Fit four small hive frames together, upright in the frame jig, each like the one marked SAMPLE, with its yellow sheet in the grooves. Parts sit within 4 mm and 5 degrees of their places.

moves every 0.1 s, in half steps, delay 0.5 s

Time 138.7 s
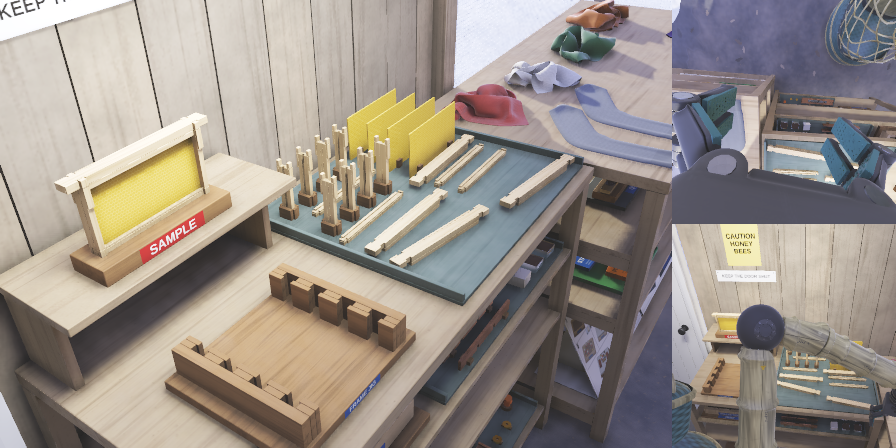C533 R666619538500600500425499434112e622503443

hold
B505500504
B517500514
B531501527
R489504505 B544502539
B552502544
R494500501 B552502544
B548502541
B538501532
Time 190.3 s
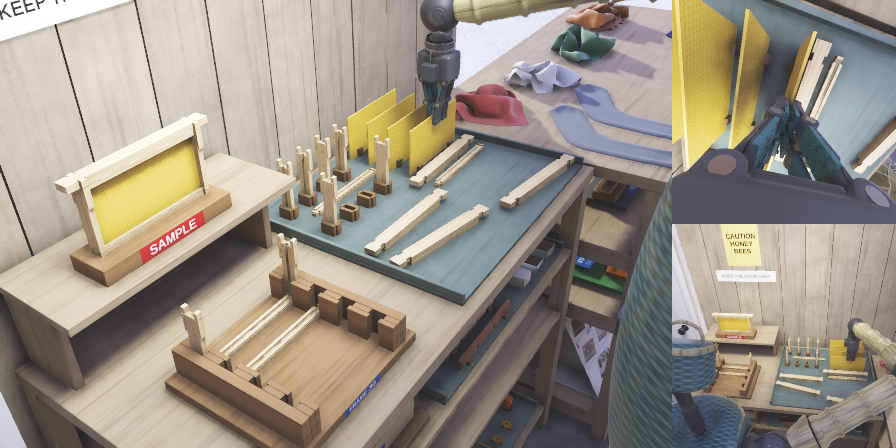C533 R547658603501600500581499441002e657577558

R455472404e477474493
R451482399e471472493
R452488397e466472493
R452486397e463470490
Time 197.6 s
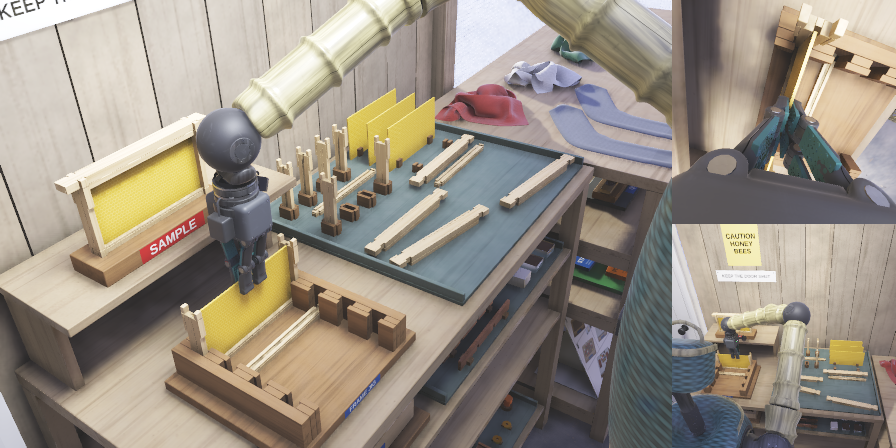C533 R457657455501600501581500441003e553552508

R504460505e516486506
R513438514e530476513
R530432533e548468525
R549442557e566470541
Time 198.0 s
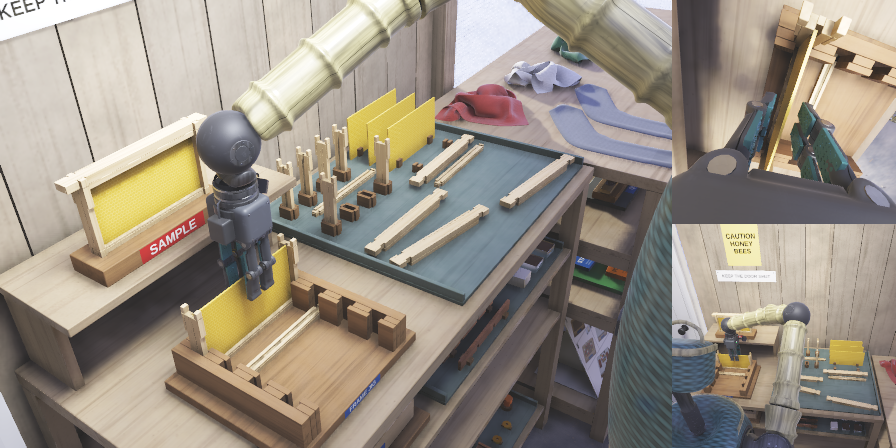C533 R457658455501600501581500441032e553551508

R563462573e578478553
R569482581e580488557
R571496582e580494557
R571506582e579500555
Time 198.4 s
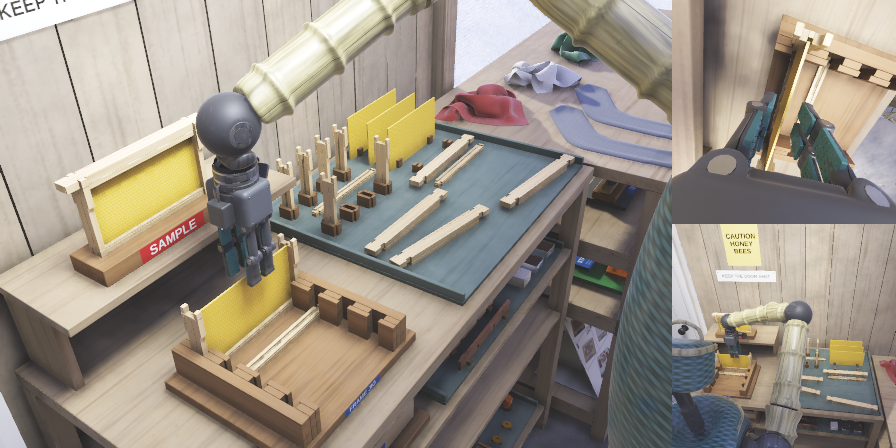C533 R458648457500600501581500441032e560546511

R571510582e579506555
R569514583e577510551
R569516583e578512549
R569518581e579516546
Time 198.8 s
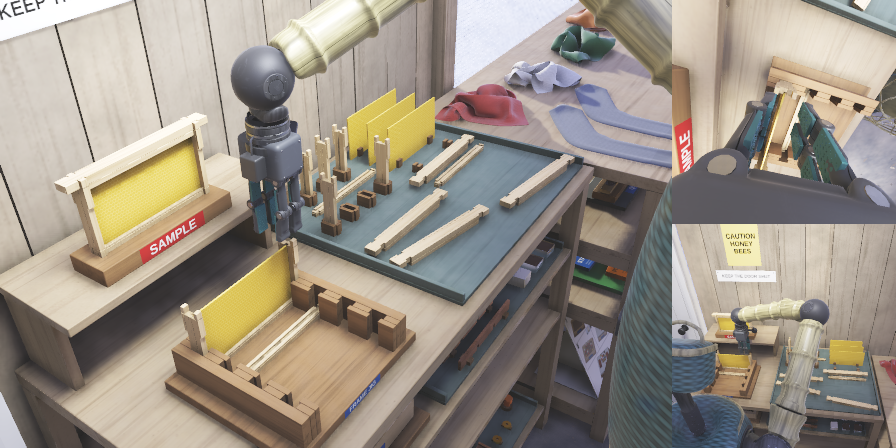C533 R472641473500600501581500441032e577543523

R570516580e582516542
R571516582e582518538
R569516581e583520535
R568518584e583524534
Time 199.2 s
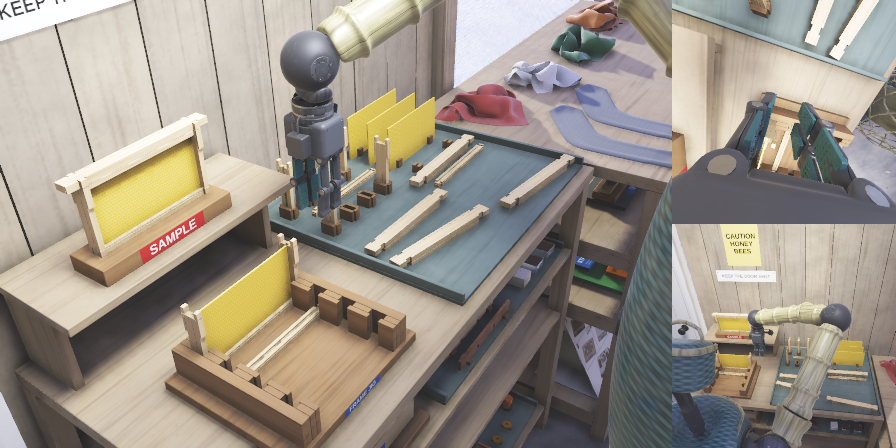C533 R487643491500600501581500441032e595545535

R568516584e582526532
R566514585e580528528
R562516586e576530523
R560516587502498499500e574532520
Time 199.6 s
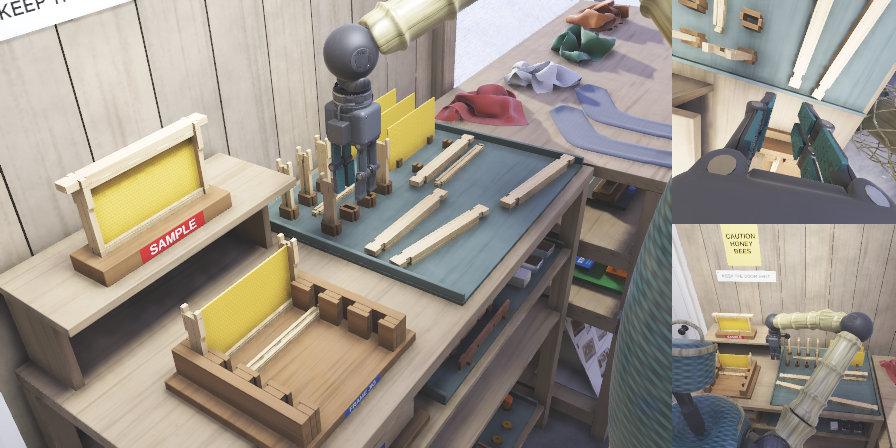C533 R503647509500600500581500441032e613549544

R559516590e573532518
R556516591e566532515
R552516593e560532513
R551516596e555534511
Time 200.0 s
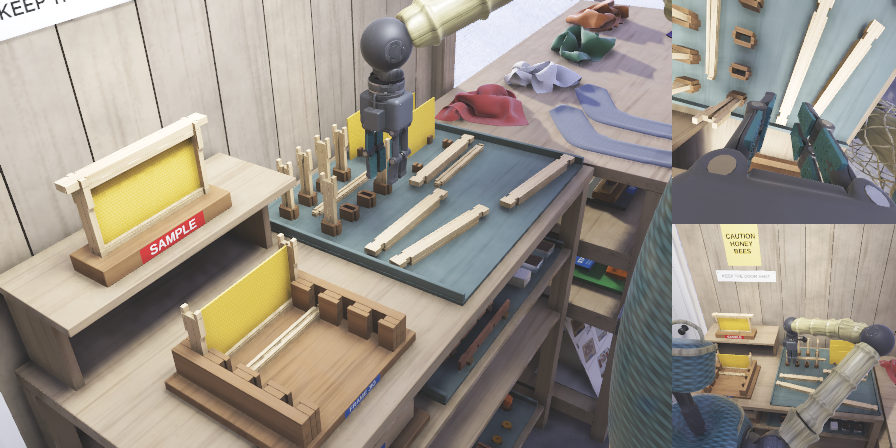C533 R517651528501600500581499441032e631556550

R548514595e548532509
R545514596e541530508
R542516600e534528507
R540520600e531530506
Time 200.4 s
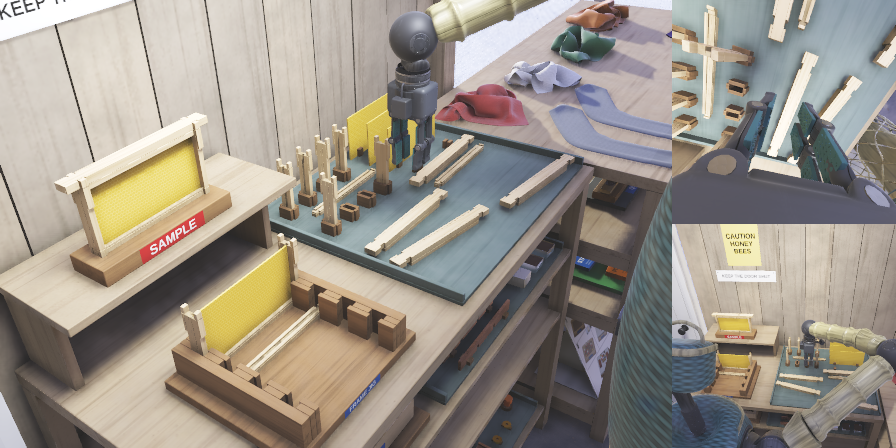C533 R530654548501600500581499442032e647563554

R538524597500500500500e520528506
R538530595e516528506
R532538578502500499500e508526508
R520544550
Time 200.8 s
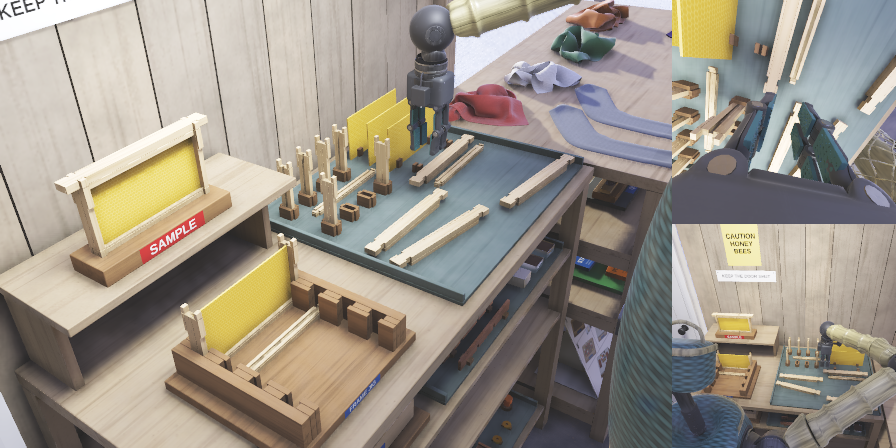C533 R540658569501600499581499442032e657570556

R509542526
R501532508
R499518498
R498508496
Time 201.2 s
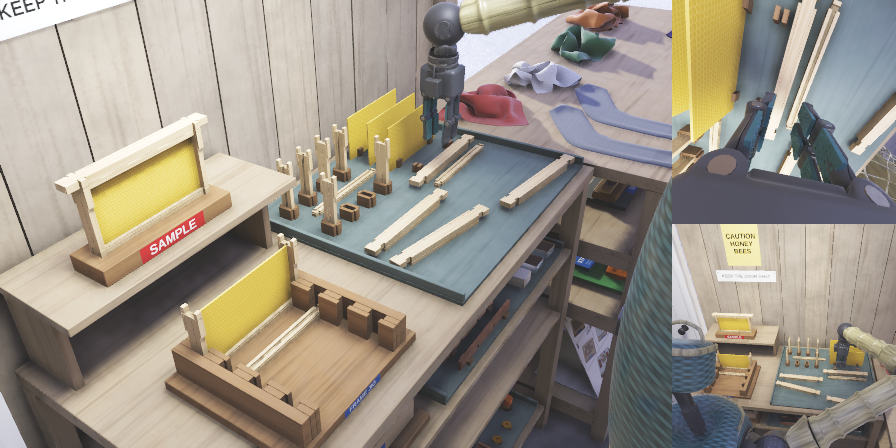C533 R549664590501600498581498442032e660577558

R499502498
hold
hold
hold
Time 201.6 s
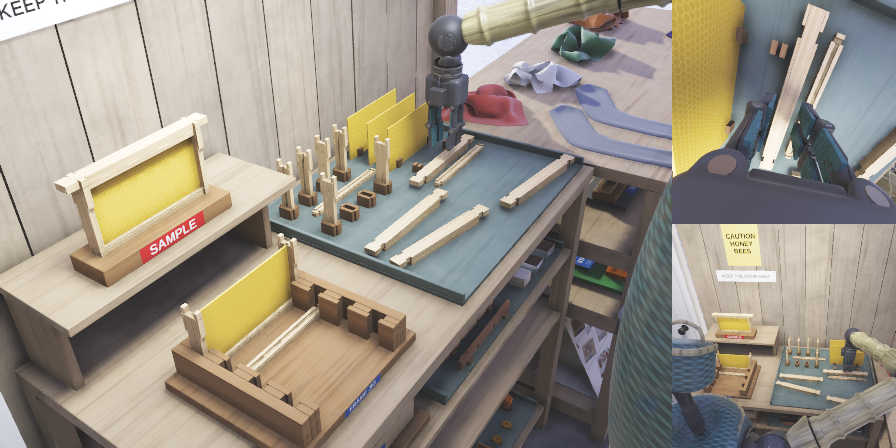C533 R551672595501600499581498442032e659579558

hold
hold
R498498496
hold
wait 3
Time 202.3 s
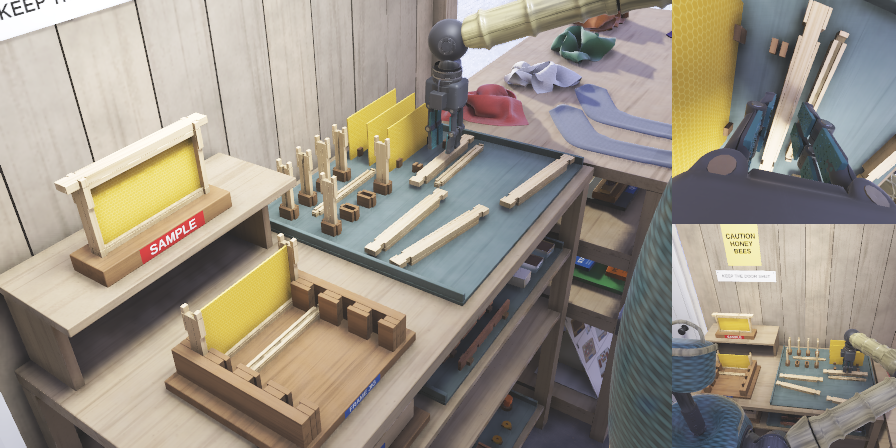C533 R551673595501600499581499442032e659579558

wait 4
R500502500
R500506500
R499508498
R501508497
R501514497
R499518498
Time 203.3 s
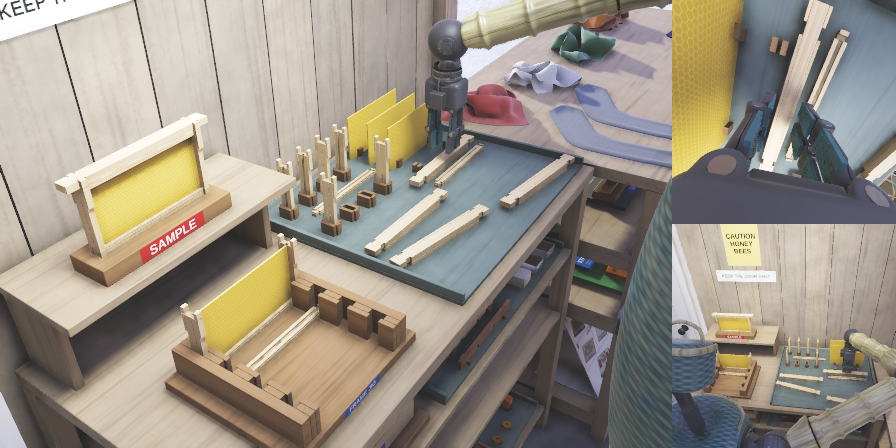C533 R551673595501600499581499442032e659579558

R500522500
R500522500
R499520498e497512503
R499514498e499512503
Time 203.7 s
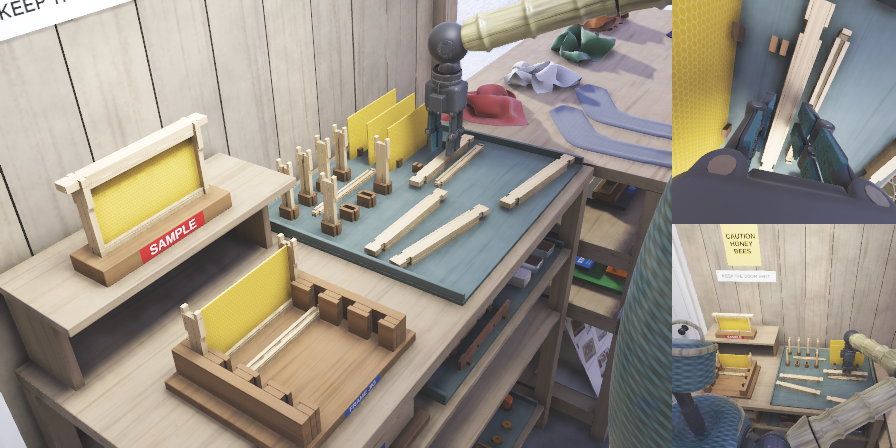C533 R551675595501600499581499442032e659579559

R501508497
hold
R499498498
R499498498500500500468
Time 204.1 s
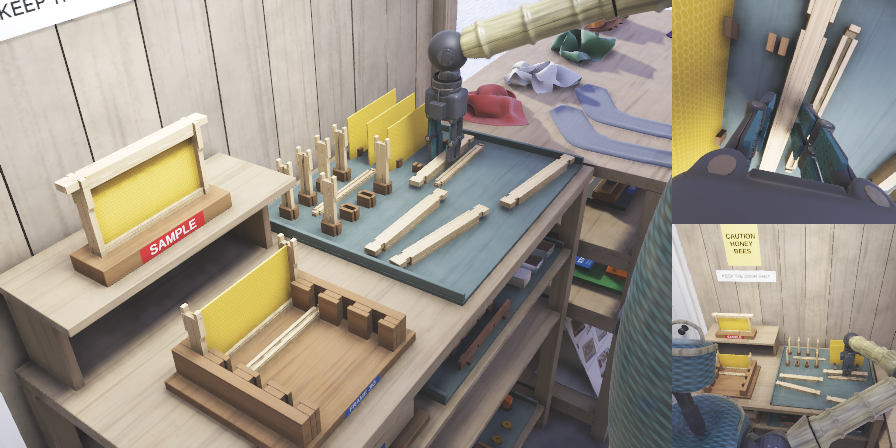C533 R551680595501600499581498442032e657581559

hold
hold
hold
hold
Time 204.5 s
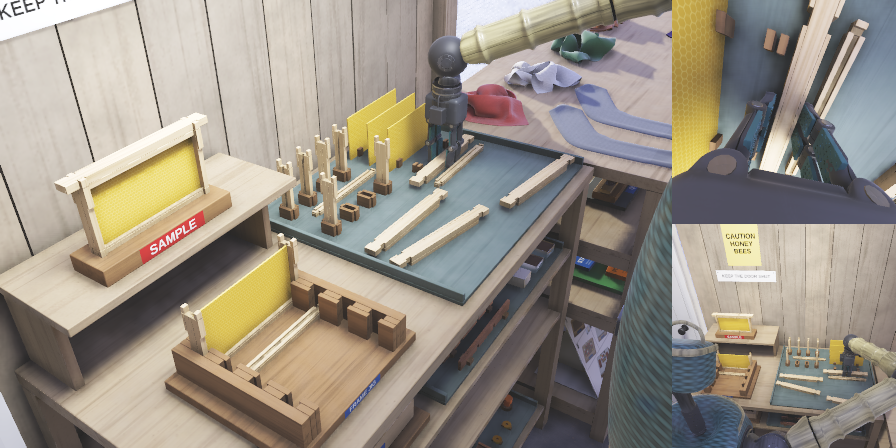C533 R551682595501600499581499442032e658582559

hold
R499486498
R498470496
R489444485
R479426468
R466422447e488466492
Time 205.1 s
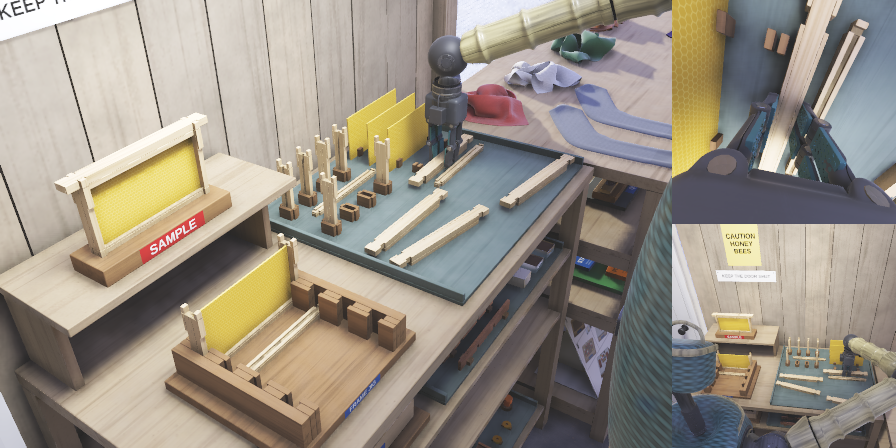C533 R551682595501600499581499442025e658582559

R454432431e478470494
R446446421e466466493
R440456413e457464493
R439464411e452464491
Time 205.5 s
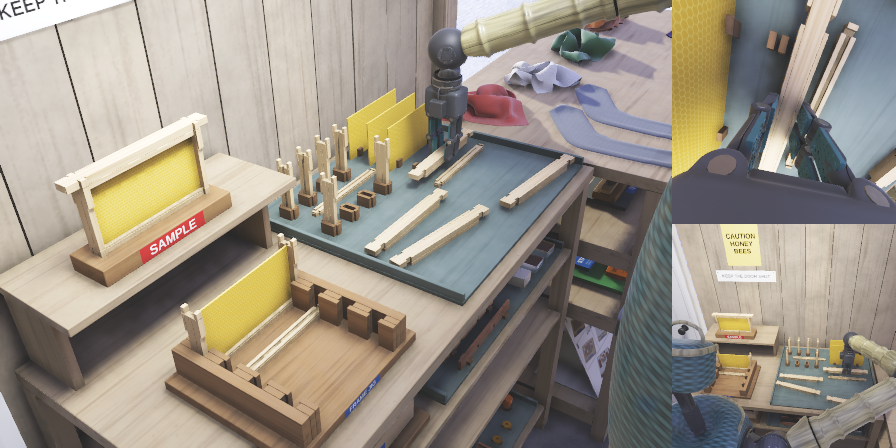C533 R550673593501600499581499442025e658577558

R441470410e448466490
R439476407e443468490
R437478407e441468489
R437480407e437470486
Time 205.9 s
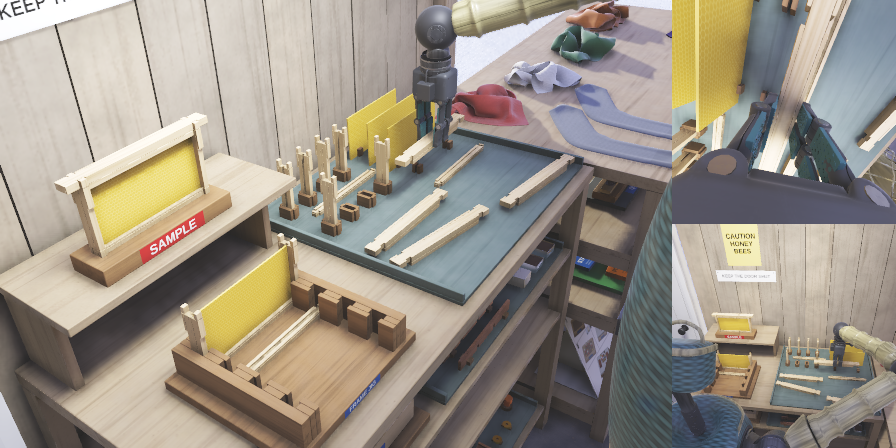C533 R540660578501600500581499442025e652570556

R437480407498500501500e434470483
R438480409e433470482
R437480407e429470479
R438480409e430472476
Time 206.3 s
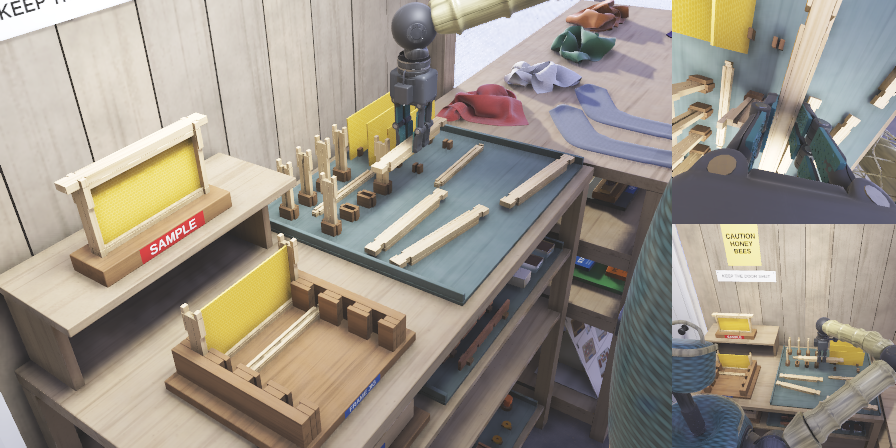C533 R526654558502600500581499442025e640562554

R438480409e429474472
R438478409e428474471
R440480408e427476469
R437480407e426476465
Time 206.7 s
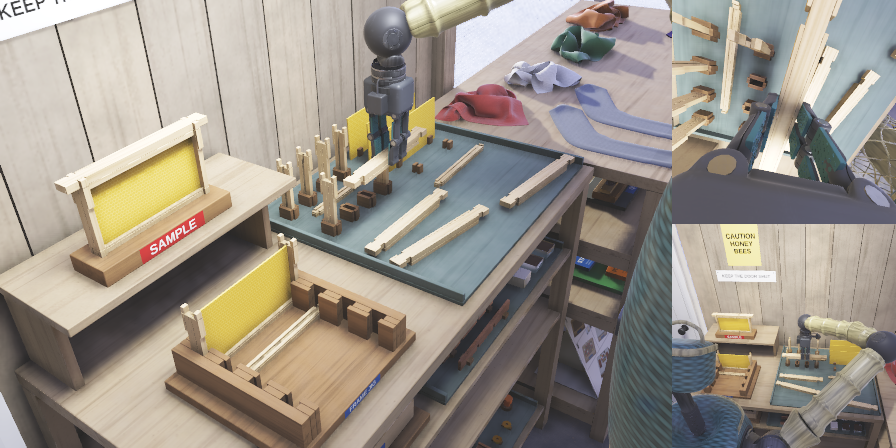C533 R513650538502600500581499442025e625555550

R438480409e428478462
R438478409e427480458
R441480410e428482455
R438480409e427484454
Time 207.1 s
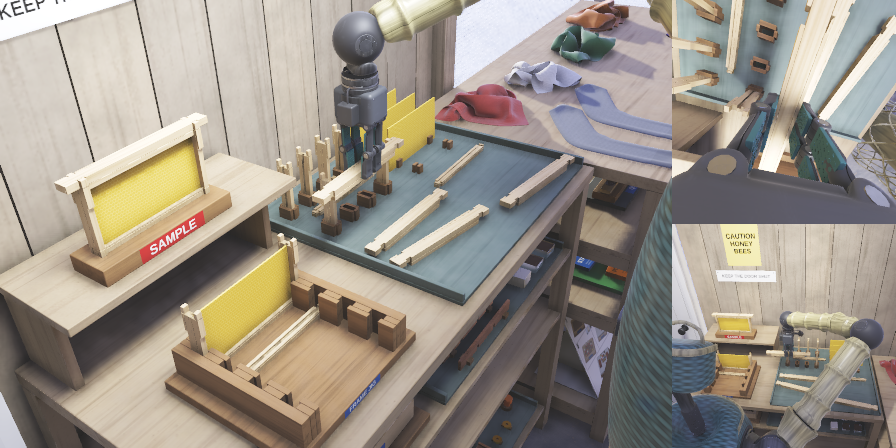C533 R499645519501600500581499442025e608549543

R438480409e428486451
R437480407e429488448
R440482408e430492446
R440484408e429494444
